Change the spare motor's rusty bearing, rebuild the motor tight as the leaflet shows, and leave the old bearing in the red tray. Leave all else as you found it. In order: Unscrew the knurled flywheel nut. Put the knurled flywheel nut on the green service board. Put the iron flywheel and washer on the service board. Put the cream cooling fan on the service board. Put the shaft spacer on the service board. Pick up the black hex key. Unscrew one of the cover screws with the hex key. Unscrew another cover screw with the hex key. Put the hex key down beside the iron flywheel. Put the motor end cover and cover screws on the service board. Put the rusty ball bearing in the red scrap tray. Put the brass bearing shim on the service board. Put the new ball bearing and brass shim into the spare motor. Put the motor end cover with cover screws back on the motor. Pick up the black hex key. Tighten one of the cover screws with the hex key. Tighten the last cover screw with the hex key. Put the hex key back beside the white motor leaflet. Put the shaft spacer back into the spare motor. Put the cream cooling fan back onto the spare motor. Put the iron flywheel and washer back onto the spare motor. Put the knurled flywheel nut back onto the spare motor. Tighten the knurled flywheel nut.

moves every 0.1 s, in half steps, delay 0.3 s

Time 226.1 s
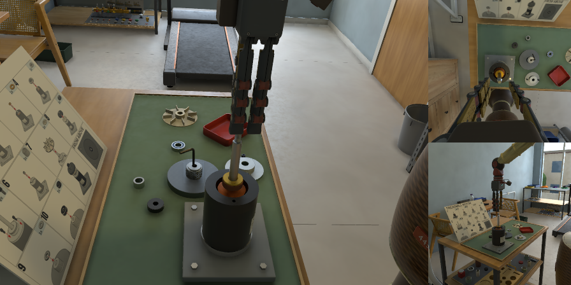C535 R514569370499600500487500599047e608452383

hold
hold
hold
R502496504
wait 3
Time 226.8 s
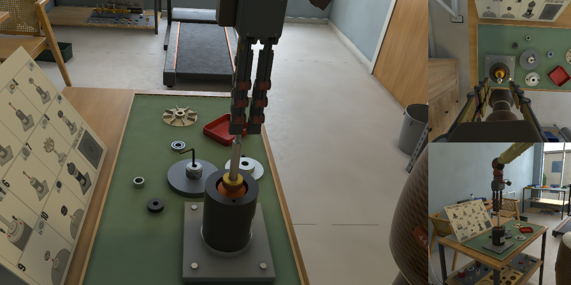C535 R513569370499600500487500599047e607452383

R502520501
R502542501
R502558501
R502558501
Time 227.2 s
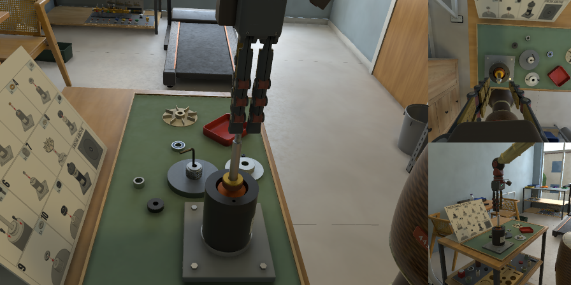C535 R513569370499600500487500599047e607452383

R504560501
R503558500
R502558501
R503560503
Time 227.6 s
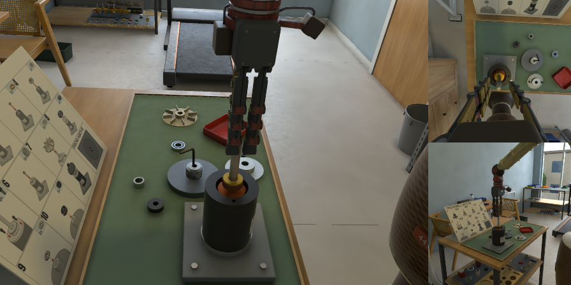C535 R513580370500600500487500599047e603456382

R502552501
R503538500
R503520500
hold
